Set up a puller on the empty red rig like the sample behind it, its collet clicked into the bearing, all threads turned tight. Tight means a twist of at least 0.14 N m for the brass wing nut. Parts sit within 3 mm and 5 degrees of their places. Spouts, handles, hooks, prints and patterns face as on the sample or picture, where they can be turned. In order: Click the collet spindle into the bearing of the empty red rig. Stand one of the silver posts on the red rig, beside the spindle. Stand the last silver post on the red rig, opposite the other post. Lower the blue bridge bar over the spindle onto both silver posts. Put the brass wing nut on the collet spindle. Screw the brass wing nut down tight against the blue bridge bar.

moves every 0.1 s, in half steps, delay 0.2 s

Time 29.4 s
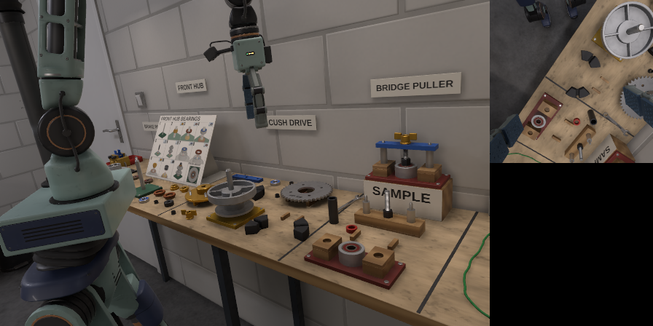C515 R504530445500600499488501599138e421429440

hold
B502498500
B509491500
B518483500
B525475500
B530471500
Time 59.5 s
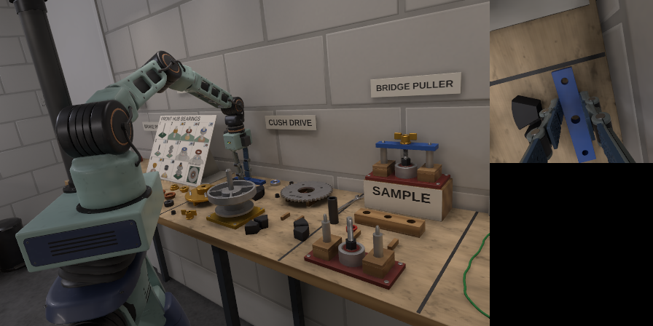C515 R487601569503600503568495573028e441493500

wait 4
R499498502
hold
hold
hold
R500482500
R500462500
R502432494e485460490
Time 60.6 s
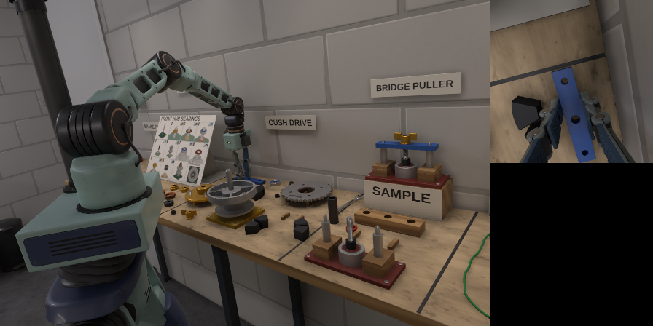C515 R487601570503600503568495573027e441493500

R505414484
R513416459
R525438428498500499500
R533464408
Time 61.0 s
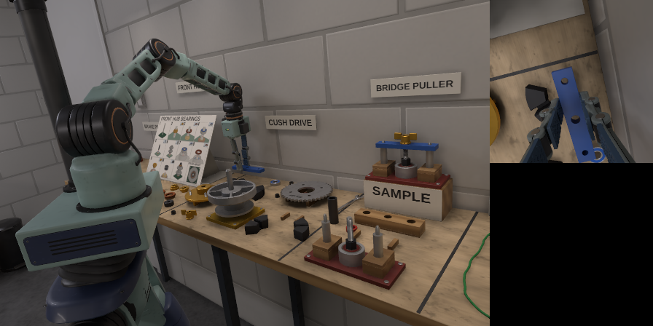C515 R487586567503600504568495573027e439485498

R536478398497500500500
R537486394
R536488395
R536488395
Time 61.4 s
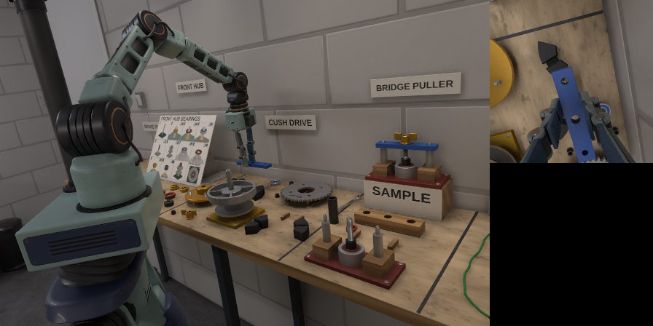C515 R495579547503600504568495573027e439468490

R539486392
R538486397497500500500e515466463
R538488397
R536488395497502500500
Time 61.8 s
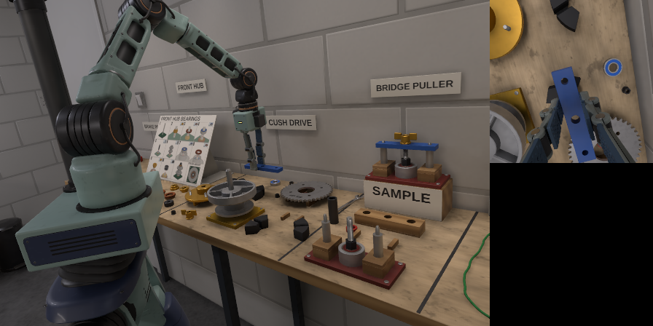C515 R502577524503600504568495573027e442457480

R539486392
R538486397497500500500
R538488397
R539488395497500500500
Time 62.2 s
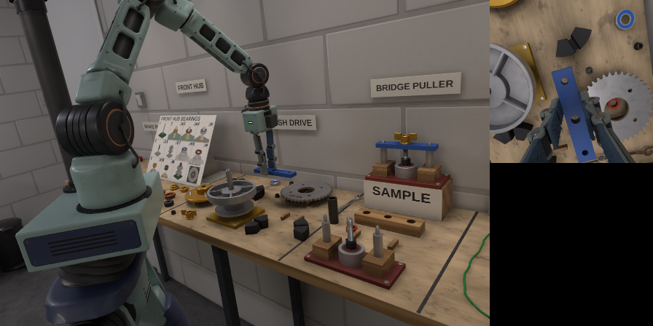C515 R510574501503600503569496573027e447449470

R536488395
R536486395
R536486395
R539488395e527494470
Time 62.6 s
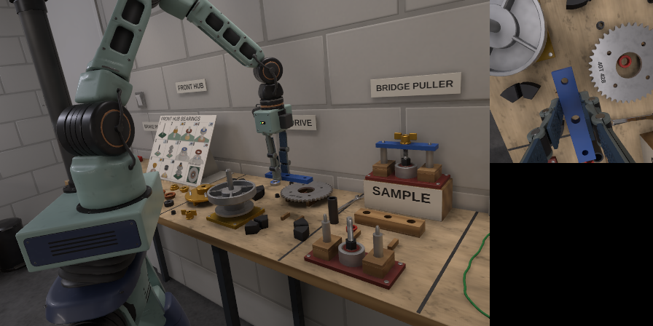C515 R518572478502600502568497573027e452444461

R539488395499502502500
R537488394
R539486392497500500500
R539486395
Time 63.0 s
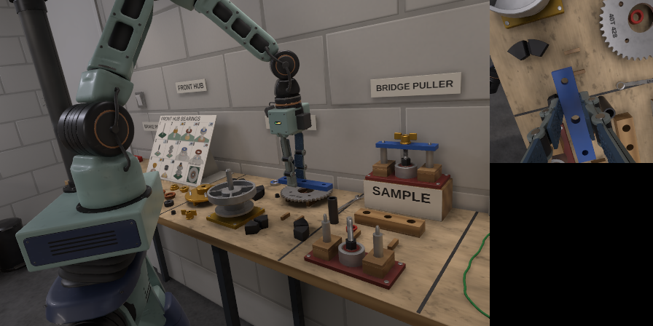C515 R526570455501600502569498572027e458442453

R536488398
R536488398
R538488397
R532496413497502500500
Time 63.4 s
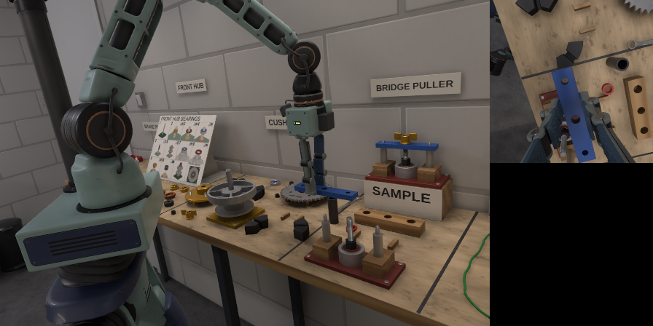C515 R534567432500600501569499573027e466442444

R526504433
R515514463
R505522484
R500516497
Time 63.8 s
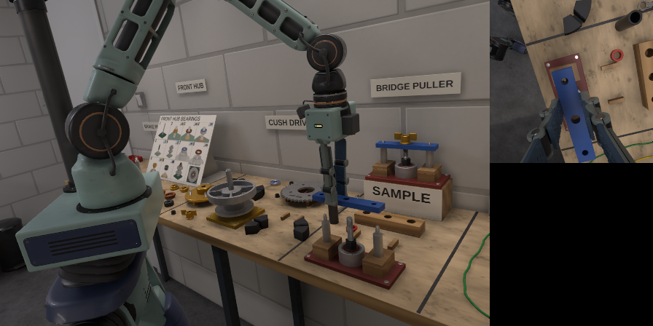C515 R540568414499600500569500572027e474444438

hold
R500498500
hold
hold
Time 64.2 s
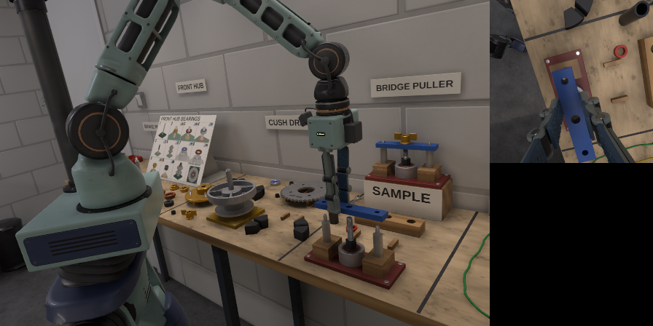C515 R540571413500600500569500572027e476446438

R498502499
R497508497
R497516497
R498518499
R498520499
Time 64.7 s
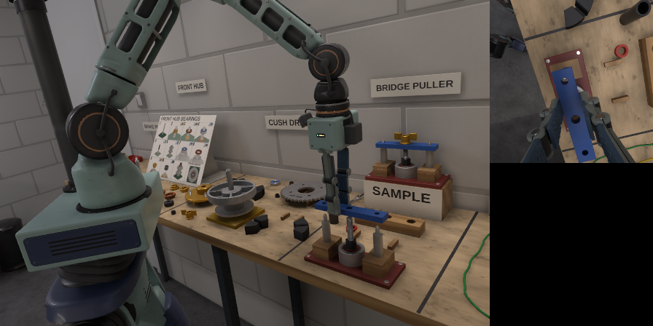C515 R540572413500600500569500572027e477446438

R498522499
R498522499e512512507
R500516500
R500508500
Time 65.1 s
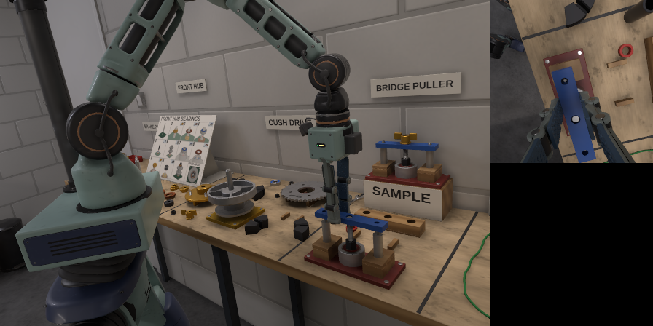C515 R540577413500600500569500572027e479448438

hold
hold
R500500500500500500512
hold
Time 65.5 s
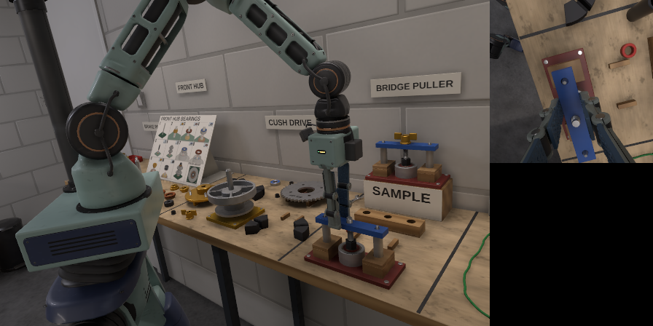C515 R540579413500600500569500572027e481450438

hold
hold
hold
hold
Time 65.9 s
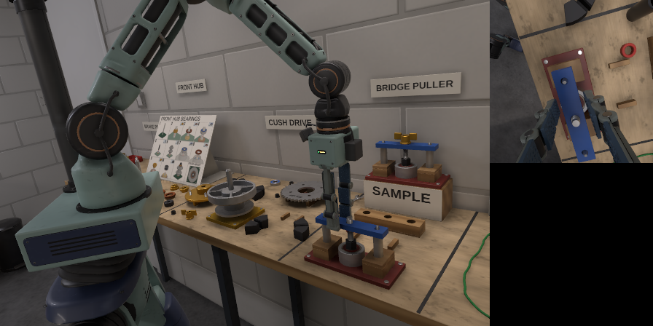C515 R540579413500600500569500572039e481450438

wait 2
Re499496489
Re498490470
Re498486458
Re498486455
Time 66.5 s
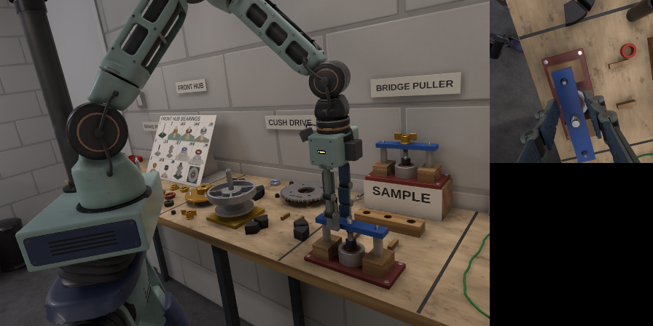C515 R540579413500600500569500572039e481449437

Re498488455
Re497490456
R500498500e498492458
R499488502e492488465
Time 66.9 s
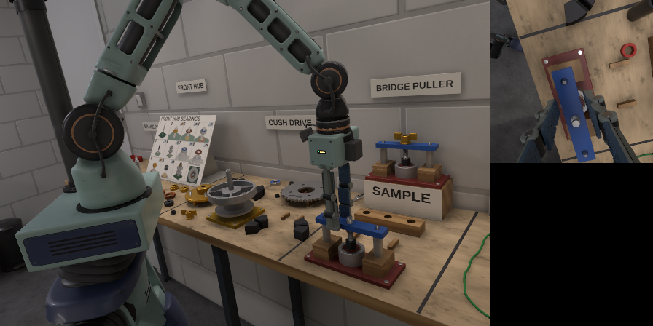C515 R540579413500600500569500572039e480447428

R497474503e482484478
R480466515500498500500
R458462533
R437470552500496500500
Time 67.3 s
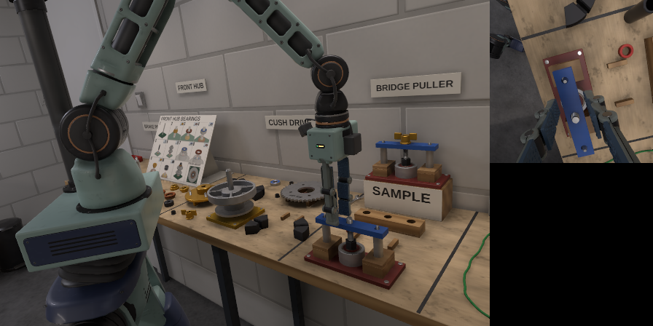C515 R539576413500600500569500572039e478444421

R423484563500496500500
R416496568499496502500
R414498572499496502500
R414498572500496500500
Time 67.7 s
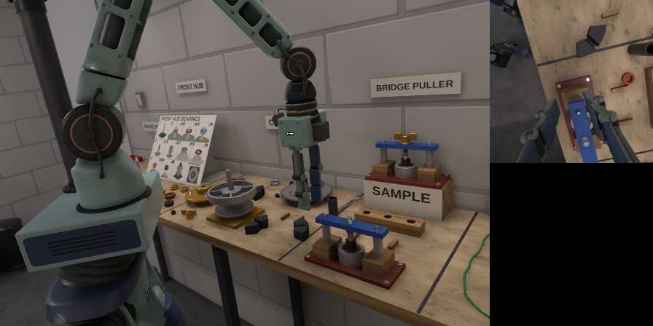C515 R525571425501600500567500574039e466437424

R415496570502496501500
R414496572500496503500
R414498572500494503500
R414498572
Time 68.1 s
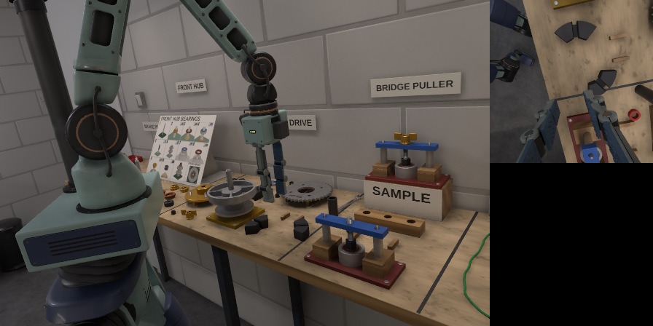C515 R507570441501600500565500576039e454432427

R415496570502496501500
R413496569502496501500
R412496570502496501500
R416496571500496503500
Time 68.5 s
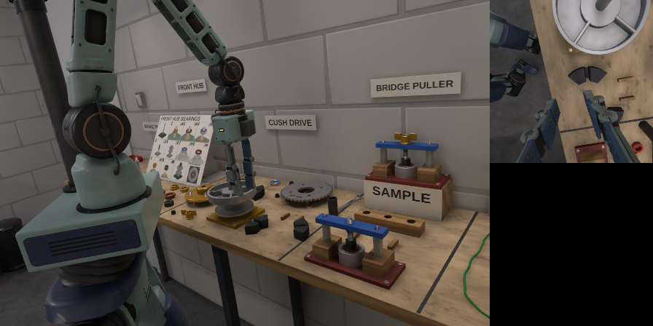C515 R488569457501600500562500578039e444430428

R415498573500494503500
R416498571
R415496570502496501500
R414502572502496501500
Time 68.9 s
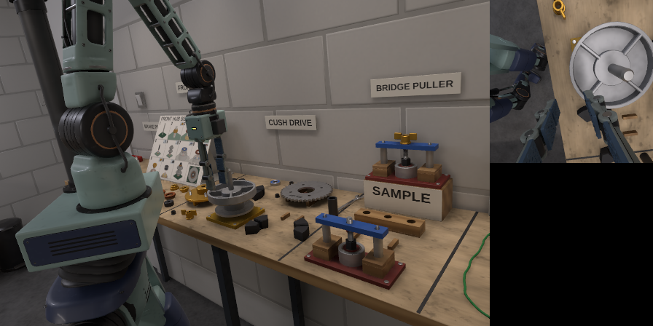C515 R470569472501600499559500580039e438429430

R416510571502496501500
R423530566502496501500
R432554558500496503500
R448576545
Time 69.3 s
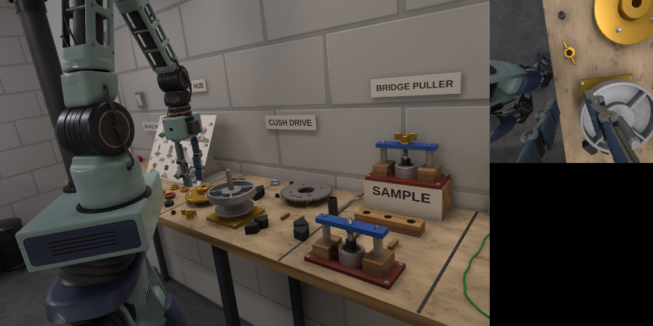C515 R452570488501600500557500582039e435430435

R466588529
R485574516
R495554506
R502528501
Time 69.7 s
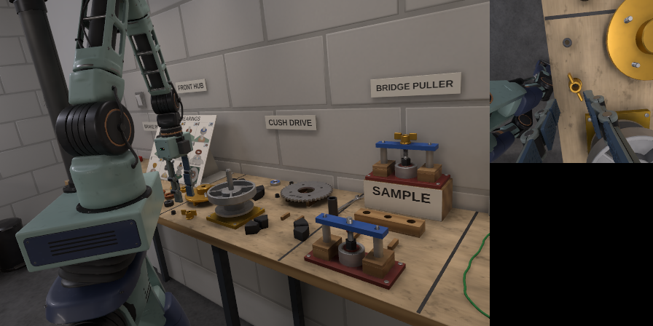C515 R441586496500600499556501583039e437437454

R501510498
hold
hold
R502500504500492500500
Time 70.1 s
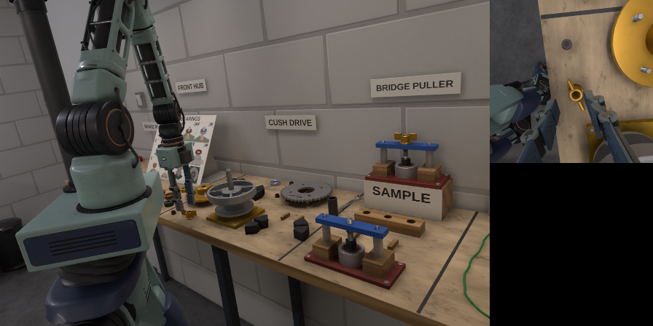C515 R441592496500600500556500583039e438441462

R502502507500482500500
R504506508500476500500
R504510508500474500500
R502522507500480500500
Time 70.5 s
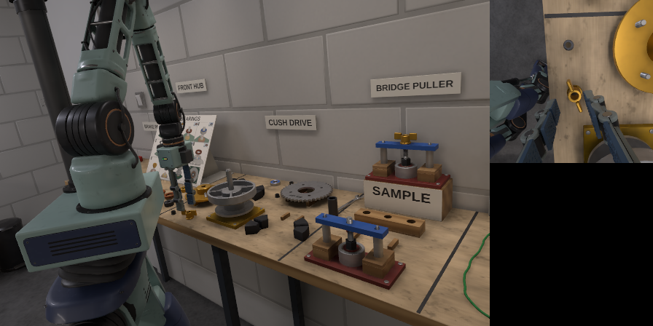C515 R442592497500600500549500587039e439441462

R500534503
R500536500
R500528500
R500516500
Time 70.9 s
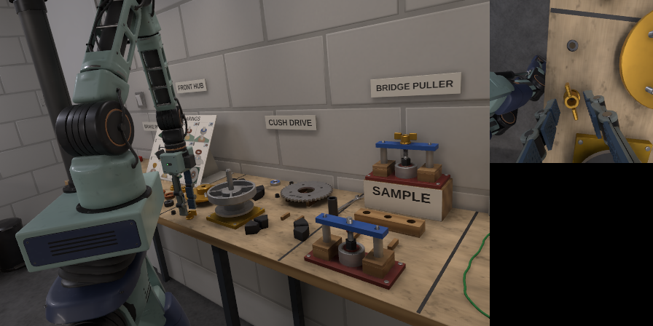C515 R442597498500600499538501592039e440445466

hold
hold
R500498500500500500460
hold
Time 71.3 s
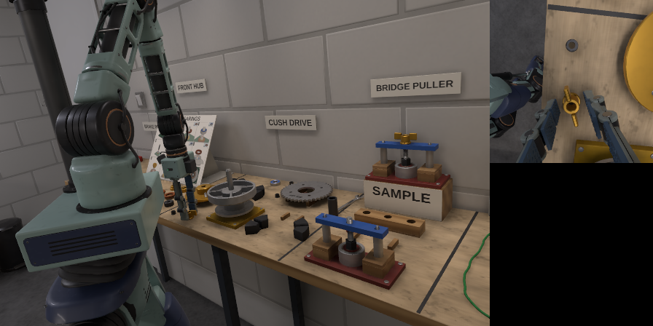C515 R442600498500600499538500592039e440447470

hold
hold
hold
hold
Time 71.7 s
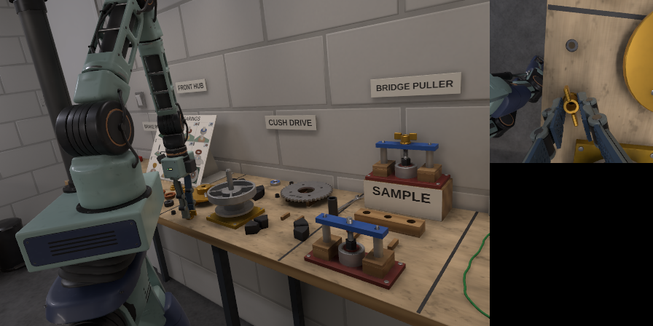C515 R442600498500600499538500592021e440447470

hold
hold
R500484500
R500464500
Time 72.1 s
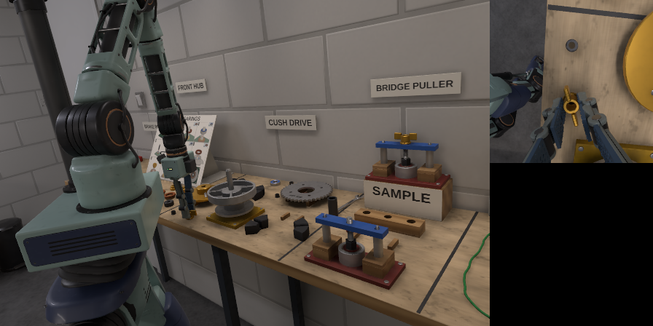C515 R442600498500600499538500592021e440447470

R503434497e504458438
R508410493e502448414
R519400482500502500500
R534404471500504500500
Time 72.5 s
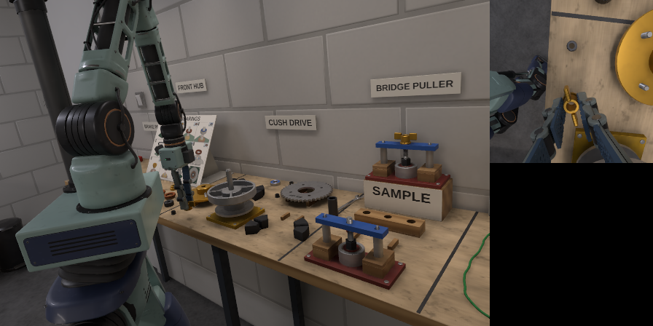C515 R442590498500600500539500592021e440442462

R555420454500506500500
R569442440499506502500
R580466433499508502500
R584486429498508499500
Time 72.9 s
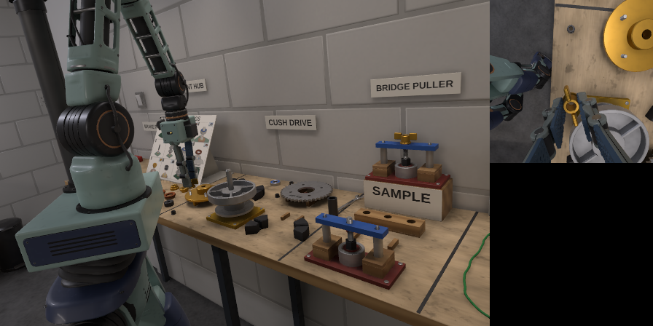C515 R451571490500600501541499591021e438432441

R589494425498510499500
R585496427498510499500
R588496427498508499500
R588498427498508499500
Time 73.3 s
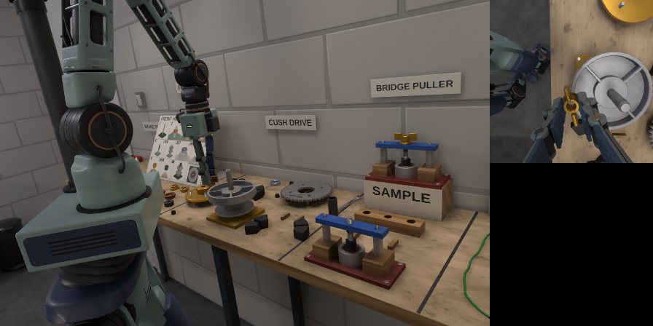C515 R469567475499600501547500588021e438429430

R586498428498510499500
R586498428498510499500
R588496427498508499500
R588496427500508497500
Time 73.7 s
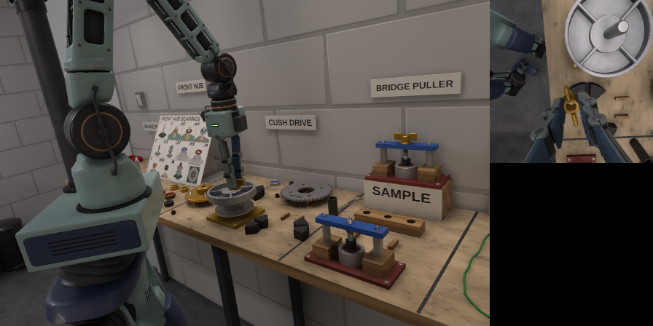C515 R488567458499600501553500585021e441429426

R588498427500508497500
R585498427498508499500
R588496427498510499500
R588496427498510499500
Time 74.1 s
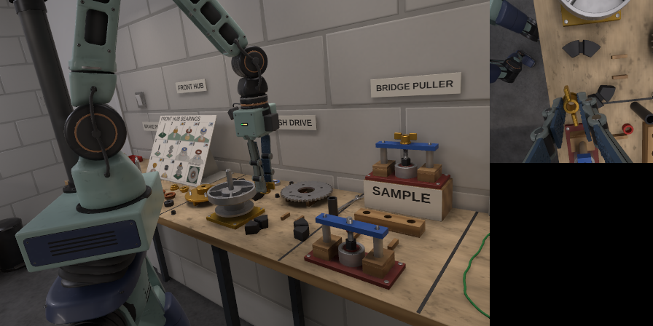C515 R506566442499600501558500581021e449430424

R588496427498508499500
R584498429498508499500
R585498430500508497500
R582498430500508497500
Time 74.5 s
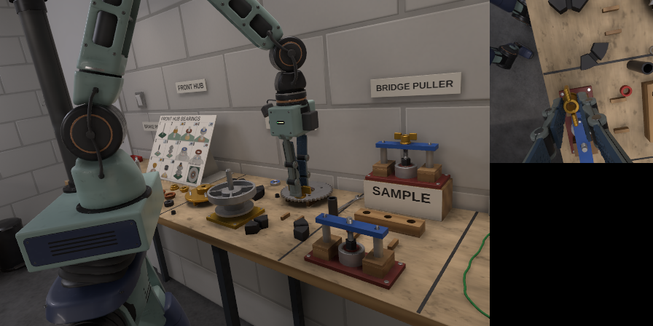C515 R525565426499600500563500577021e460434422

R574502437498508499500
R558508451498506499500
R535518472500504497500
R513526490
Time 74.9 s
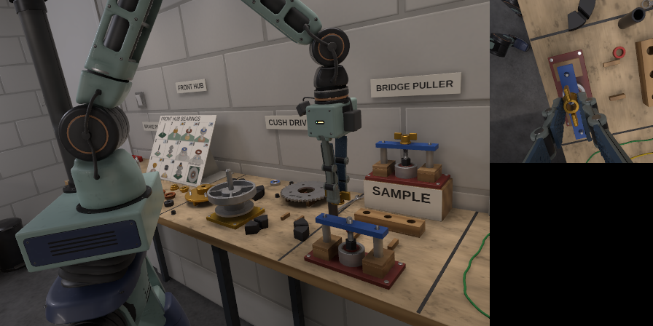C515 R542566412499600500568501573021e472440419

R501518498
R499506502
hold
hold
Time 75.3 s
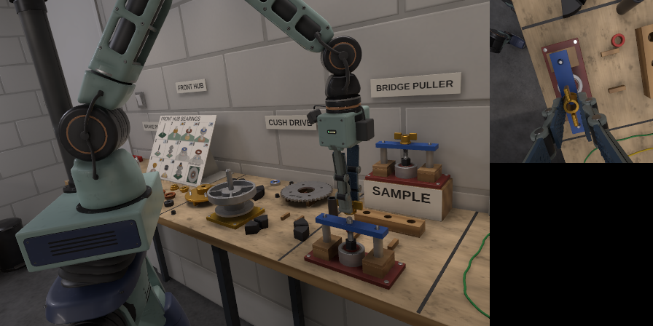C515 R545570409501600500569500573021e477443418

R500506500
R498512499
R498514499
R498514499
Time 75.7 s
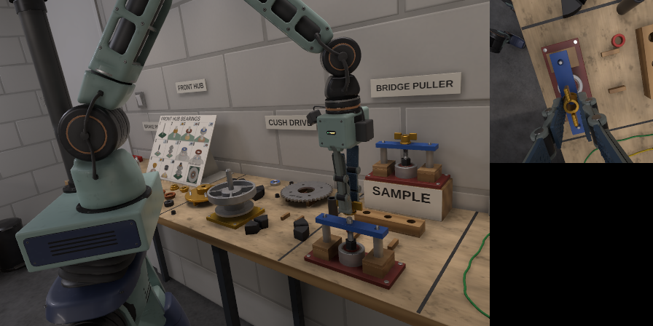C515 R544570409500600500569500573021e477443418

R498514499
R500512500
R500508500
R500506500500508500500
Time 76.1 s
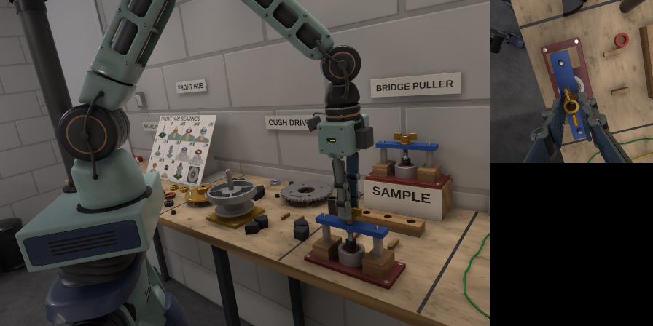C515 R544573409500600500569500573021e479444418

R500506500500544500500
R500508500500584500500
R500508500500604503500
R500508500500600503500
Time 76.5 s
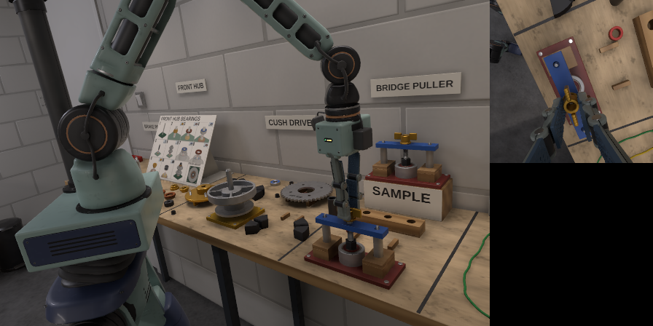C515 R544573409501600500583500556021e479445419

R500508500500564500500
hold
hold
hold
